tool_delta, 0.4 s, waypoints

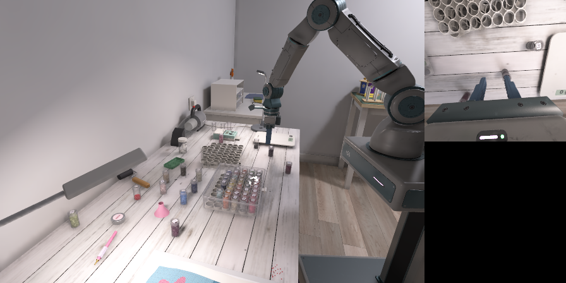R 258 427 1084, 0 100 0, 28 0 96, 40. Base. Camera 1276, 0 37 93, 100 0 0

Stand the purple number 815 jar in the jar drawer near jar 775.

R486529516500500500500 B500500500
